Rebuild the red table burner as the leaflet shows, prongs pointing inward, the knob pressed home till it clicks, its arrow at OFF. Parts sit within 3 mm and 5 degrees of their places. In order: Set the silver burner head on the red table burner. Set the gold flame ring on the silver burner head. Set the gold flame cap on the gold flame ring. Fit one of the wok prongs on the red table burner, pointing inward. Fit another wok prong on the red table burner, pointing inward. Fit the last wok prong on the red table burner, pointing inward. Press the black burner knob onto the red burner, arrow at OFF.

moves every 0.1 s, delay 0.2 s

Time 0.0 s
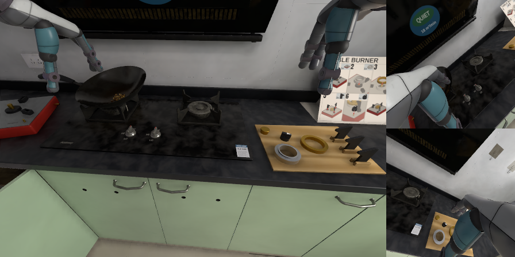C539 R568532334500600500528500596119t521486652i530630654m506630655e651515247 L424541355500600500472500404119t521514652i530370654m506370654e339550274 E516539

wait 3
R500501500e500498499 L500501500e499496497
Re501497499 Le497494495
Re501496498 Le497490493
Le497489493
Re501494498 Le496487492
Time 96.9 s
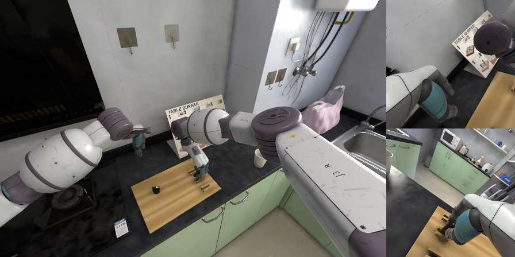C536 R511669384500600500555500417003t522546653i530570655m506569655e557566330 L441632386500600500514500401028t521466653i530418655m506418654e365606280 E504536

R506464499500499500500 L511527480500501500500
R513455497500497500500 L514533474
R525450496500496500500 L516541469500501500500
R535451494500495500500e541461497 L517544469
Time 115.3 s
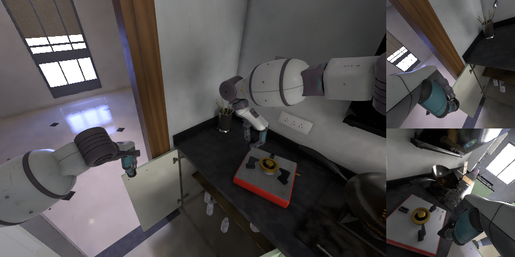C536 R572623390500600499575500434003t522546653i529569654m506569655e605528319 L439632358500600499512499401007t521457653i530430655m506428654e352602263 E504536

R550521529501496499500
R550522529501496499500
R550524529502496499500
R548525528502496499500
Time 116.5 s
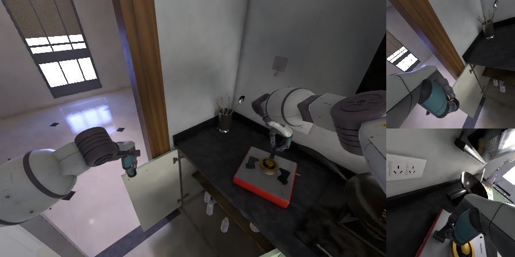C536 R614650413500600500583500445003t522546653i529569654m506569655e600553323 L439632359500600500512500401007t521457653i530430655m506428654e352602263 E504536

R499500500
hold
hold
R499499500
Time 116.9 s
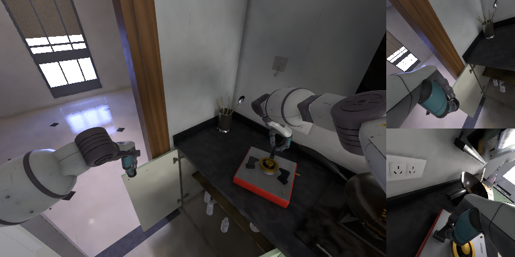C536 R614650413500600500583500445003t522546653i529569654m506569655e600553323 L439632358500600499512499401007t521457653i530430655m506428654e352602263 E504536

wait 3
R500500500
R500501500498499499500
R500502500498497498500
R500502500498497497500
R501502499498498497500
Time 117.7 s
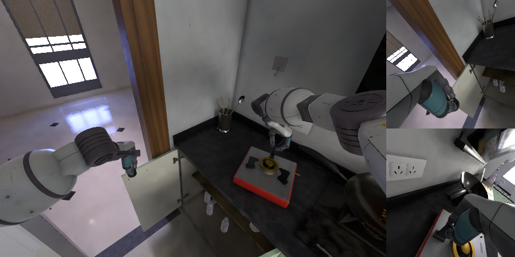C536 R614651413501600498584498446003t522546653i529569654m506569655e598553324 L439632358500600499512499401007t521457653i530430655m506428654e352602263 E504536

R500504499
R501505500
R501505500
R500505500
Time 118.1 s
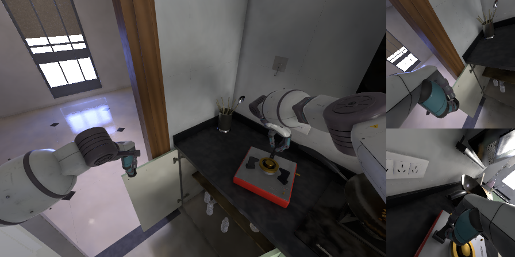C536 R614652413504600496585495448003t522546653i529569654m506569655e597555324 L439632358500600499512499401007t521457653i530430655m506428654e352602263 E504536

R499505500
R499504500
R500504500
R500505500
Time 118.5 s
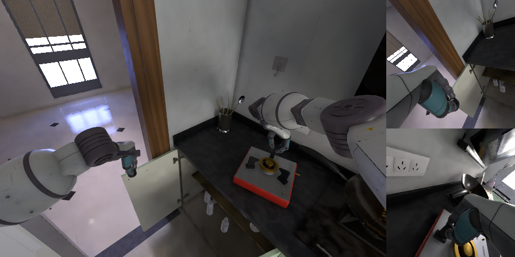C536 R614654413504600496585495448003t522546653i529569654m506569655e596557324 L439632358500600499512499401007t521457653i530430655m506428654e352602263 E504536

R500506500
R500505500
R500505500
R500503500
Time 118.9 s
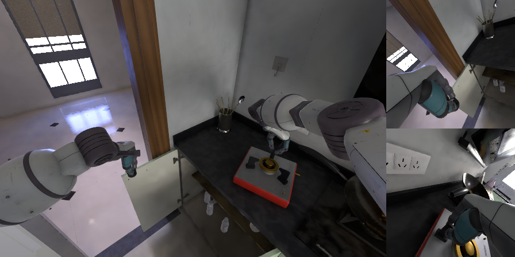C536 R614657413504600496585495448003t522546653i529569654m506569655e595559325 L439632358500600499512499401007t521457653i530430655m506428654e352602263 E504536

Rt502511498m499496499
R500500500
hold
hold
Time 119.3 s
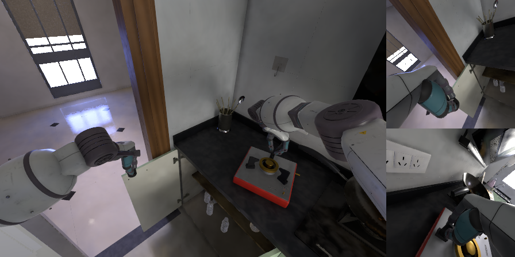C536 R615657413504600497585495448003t522546653i529569654m506569655e595559325 L439632359500600499512499401007t521457653i530430655m506428654e352602263 E504536

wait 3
Rt501507498i500495498m500498499
R501500499t500501500i500499500m500499500
Rt500499500i500501500m500501500
R500498500
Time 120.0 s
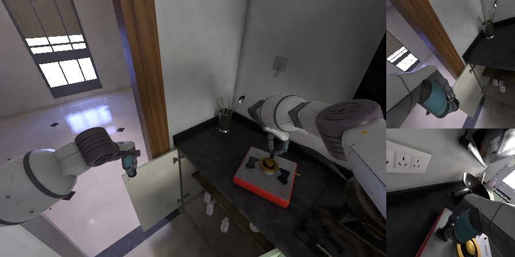C536 R614657413504600497585495448004t522546654i529570655m505569655e595559325 L439632359500600499512499401007t521457653i530430655m506428654e352602263 E504536

R499490500t500499500i500501500m500501500
R500479499m500501500
R501466492t500496500i500504500m500504500
R502459481501500501500t500494499i500507499m500508499
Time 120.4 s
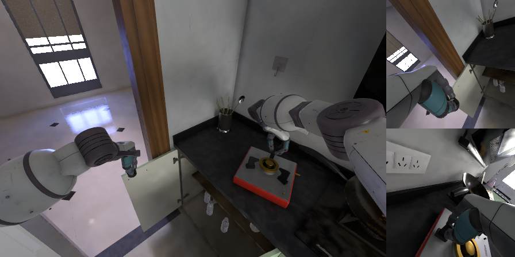C536 R614654413504600496585495448007t522543654i529572655m505570656e597555324 L439632358500600499512499401007t521457653i530430655m506428654e352602263 E504536

R504460466i500506500m501507499
R505465453500500502500
R505472444
R505473442e549466462
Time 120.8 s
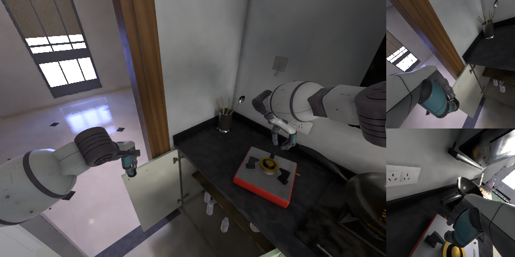C536 R615639403504600498585496448019t522538653i529578655m505578655e616538315 L439632359500600500512500401007t521457653i530430655m506428654e352602263 E504536

R505475441499500501500e545471460
R505475441499501502500e543476458
R505475440499501502500e541480456
R505476440e537484456 Lt501485496m500503499
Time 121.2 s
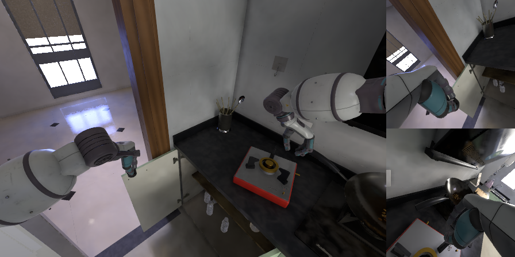C536 R617627379503600500586497449020t522538653i529579655m506578655e636525298 L439632359500600500512499401007t521457653i530430655m506428654e352602263 E504536

R504477444499500501500e533488457
R504479450499500501500e528491460
R503485461
R502489473499501501500
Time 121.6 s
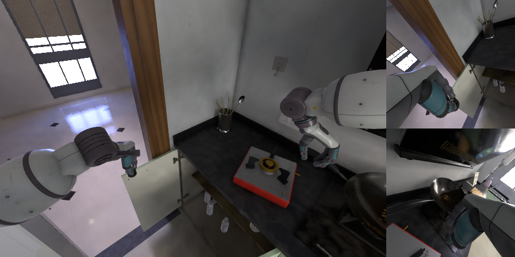C536 R618617356501600501586499448021t522538653i529579655m506578655e650520281 L439632359500600500512500401007t521457653i530430655m506428655e352602263 E504536

R501495486
R501499495499500501500 L500500501
hold
hold
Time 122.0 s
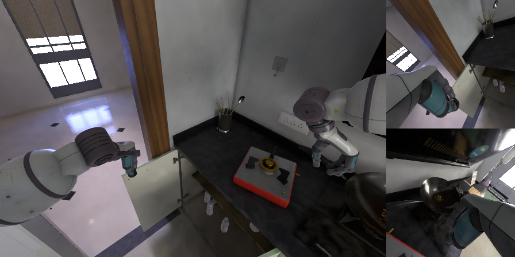C536 R619614346500600501586500448021t522538653i529579655m506578655e654519274 L439632359500600499512499401007t521457653i530430655m506428655e352602263 E504536

hold
Rt499500500
hold
R501500499
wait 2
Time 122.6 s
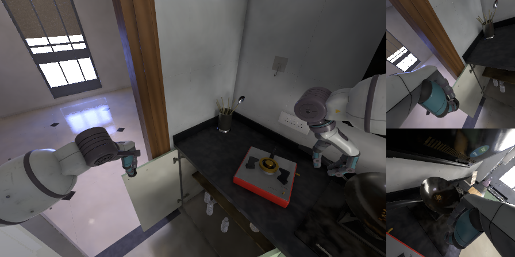C536 R619614346500600500586500448021t521537653i529579655m506578655e654519274 L439632359500600500512499401007t521457653i530430655m506428655e352602263 E504536

hold
B499499497
B495494486
B488487470
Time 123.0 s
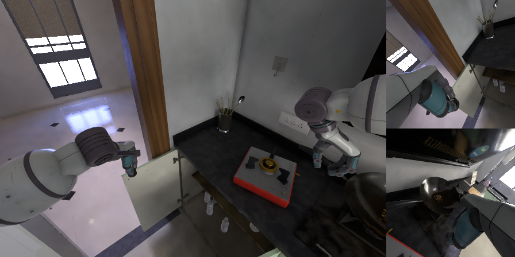C536 R619614346500600500586500448021t521537653i529579655m506578655e654519274 L439632359500600499512499401007t521457653i530430655m506428655e352602262 E504536

B481480453
B476475440
B472471432
B471470429
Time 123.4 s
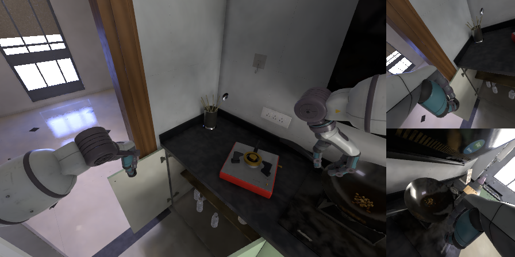C536 R620613345500600500586500448021t521537653i529579655m506578655e655519273 L439632358501600499512499401007t521457653i530430655m506428655e353602262 E504536

B472471431
B475474438
Lt503485496 B479479448
B485485462
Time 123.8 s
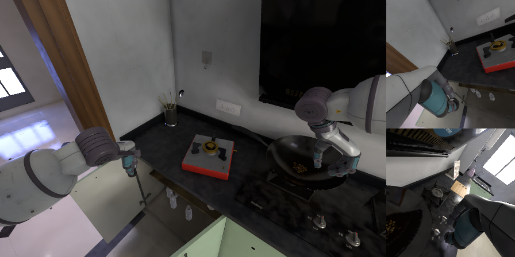C536 R619614346499600500586501448021t521538653i529579655m506578655e652520278 L439632359500600499512499401007t521457653i530430655m506428655e350602262 E504536

B492491479
hold
hold
hold
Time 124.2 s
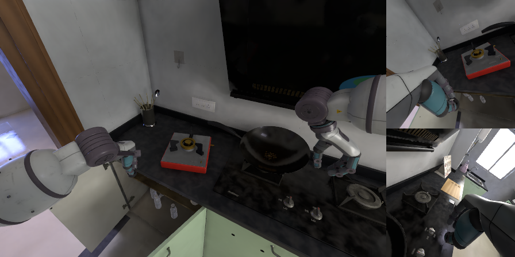C536 R619614346499600501586501448021t521538653i529579655m506578655e654520274 L439632359500600500512500401007t521457654i530430655m506428655e352602264 E504536

hold
hold
hold
hold
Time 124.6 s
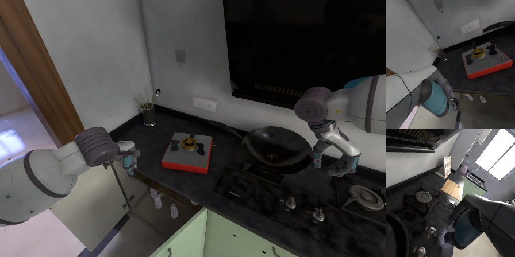C536 R619613346500600500586500448021t521538653i529579655m506578655e655519273 L439632359500600499512499401007t521457654i530430655m506428655e353602263 E504536

hold
hold
hold
L506503503500495500500
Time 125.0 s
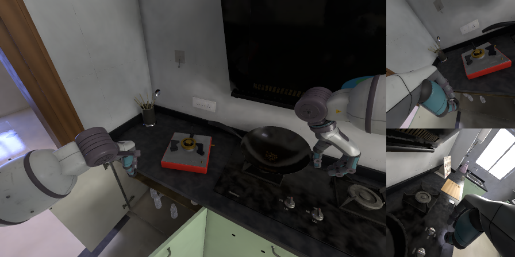C536 R619614346500600500586500448021t521538653i529579655m506578655e655520273 L439632359500600499512499401007t521457654i530430655m506428655e352602263 E504536

L513508507500489500500
L526512515500483500500
L537513523500480500500
L548513529500478501500
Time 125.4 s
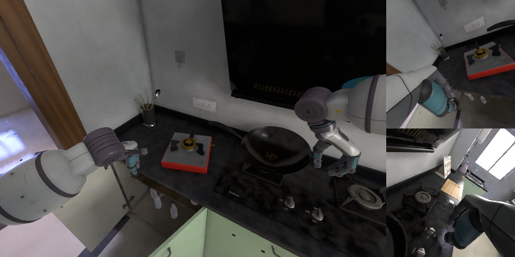C536 R619614346500600500586500448021t521538653i529579655m506578655e655520274 L446635363501600499529499404007t521457654i530430655m506428655e361610270 E504536

L553512531500477501500e574532551
L555511532501477501500e576524549
L552510531501478501500e572514544
L545510525500482501500e548492543
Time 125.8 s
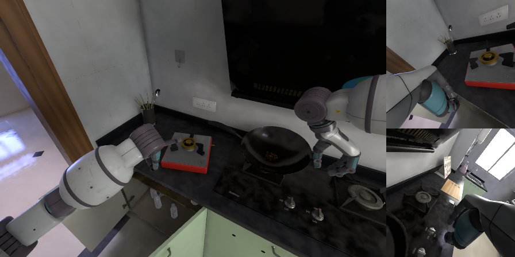C536 R619614346500600500586500448021t521538653i529579655m506578655e654519273 L464640374501600499555499416007t521457654i530430655m506428655e389623289 E504536

L535507520500487501500e521465546
L527506517501489501500e509453544
L528507518500488500500e516454542
L538509524500484499500e535455545
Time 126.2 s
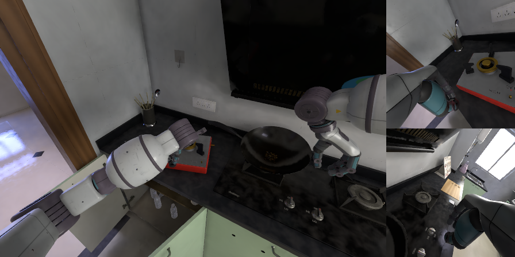C536 R619614346500600500586500448021t521538653i529579655m506578655e654519274 L480643383500600500572500430007t521457654i530430655m506428655e403613307 E504536

L548511530500481500500e553459545
L552512533500479500500e566466539
L550515531500479500500e569469531
L543519526500479500500e566471523
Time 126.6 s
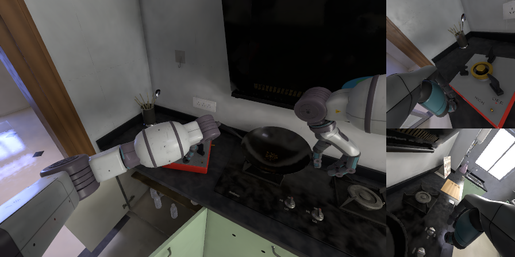C536 R619614346500600500586500448021t521538653i529579655m506578655e654519274 L501649396500600500589500455007t521457654i530430655m506428655e423597325 E504536

L532521520500481500500e558476515
L519521512501485499500e541487507
L508517506501489499500e524498501
L502510502e510502499
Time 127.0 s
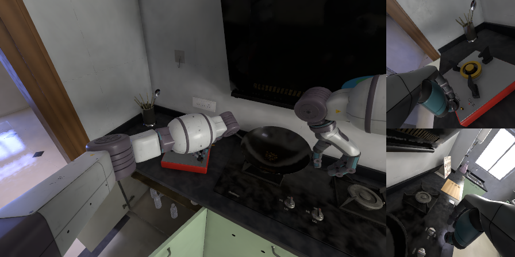C536 R619614346500600500586500448021t521538653i529579655m506578655e654519274 L512657404500600499597500477007t521457654i530430655m506428655e447587332 E504536

Le502502500
hold
hold
L501500500500499500500
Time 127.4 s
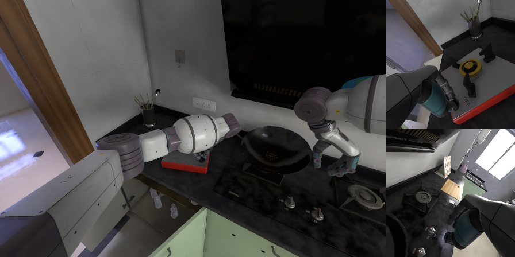C536 R619614346500600500586500448021t521538653i529579655m506578655e654520274 L513659404500600500598500482007t521457654i530430655m506428655e450588332 E504536

L501501500501497501500
L501502500501496501500
L501502500500495501500
L501501500500494501500
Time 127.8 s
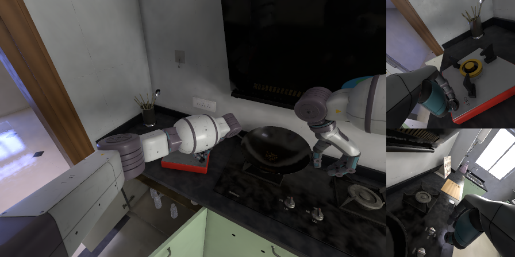C536 R619614346500600500586500448021t521538653i529579655m506578655e654520274 L513660404499600501599501486007t521457654i530430655m506428655e451588332 E504536

L501501500501494501500
L501502500501495501500
L500503500500497501500
L500505500
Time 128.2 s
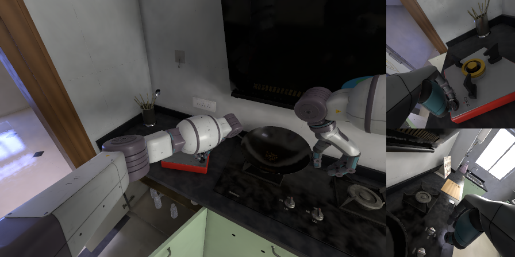C536 R619614346500600500586500448021t521538653i529579655m506578655e654520274 L514661404498600501600502494007t521457654i530430655m506428655e455589331 E504536

L499506500
L500506500
L500505500
L500506500
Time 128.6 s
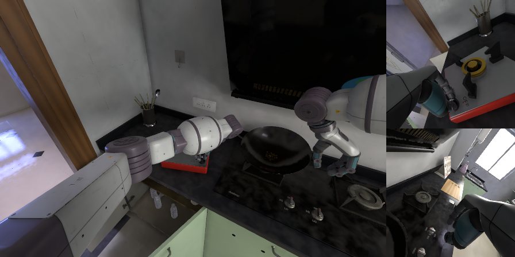C536 R619614346500600500586500448021t521538653i529579655m506578655e654520274 L514663404497600501600503494007t521457654i530430655m506428655e456590331 E504536

L500506500
L500506500
L500500500
hold
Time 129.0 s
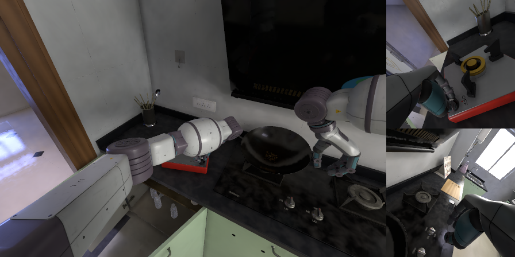C536 R619614346500600500586500448021t521538653i529579655m506578655e654520274 L514665404497600501600503494007t521456654i530430655m506428655e457591331 E504536

hold
hold
hold
hold
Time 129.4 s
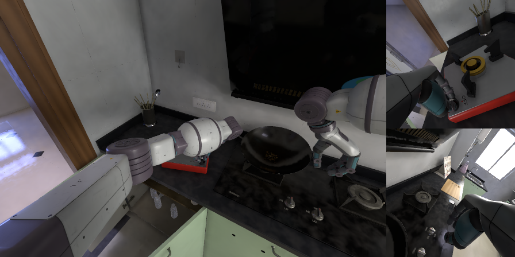C536 R619614346500600500586500448021t521538653i529579655m506578655e654520274 L514664404497600501600503494007t521457654i530430655m506428655e457591331 E504536

hold
L500503500
L500505500
L500507500
L500509500
L500510500500500500500
L500511500
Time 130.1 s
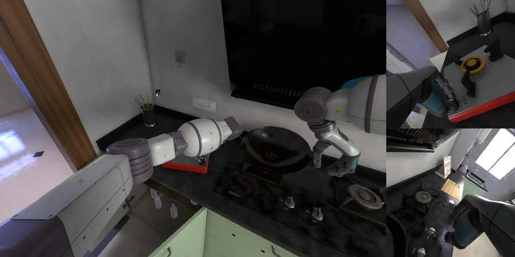C536 R619614346500600500586500448021t521538653i529579655m506578655e654520274 L514665405497600501600503494007t521456654i530430655m506428655e457591331 E504536

L501511500t502486495i500510496m500506498
L501510500
L500507500
L500503500
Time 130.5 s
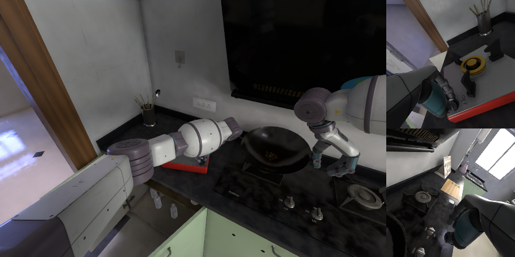C536 R619614346500600500586500448021t521538653i529579655m506578655e654520275 L514665405498600501600503494007t521456653i530430655m506428654e457592331 E504536

L501500500
L501497500
L501497500
hold
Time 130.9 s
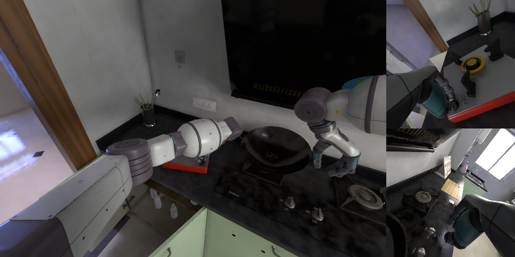C536 R619614345500600500586500448021t521538653i529579655m506578655e655520274 L514665404497600501600503494007t521457653i530430655m505428655e456591330 E504536

hold
hold
hold
L501497500t501489497i499508497m500504498
Lt500496499i500503499m500501499
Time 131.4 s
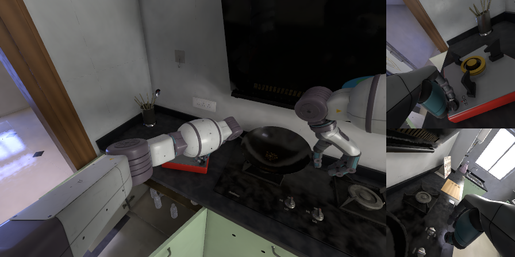C536 R619613346500600500586500448021t521538653i529579655m506578655e655519273 L514665404497600501600503494008t521457653i530430655m505428655e456591330 E504536

Lt500501500i501500500m500499500
L501496500i500499500
L500489499
L500481498i500501500
L499468494t500502500i500498500m500498500e486475510
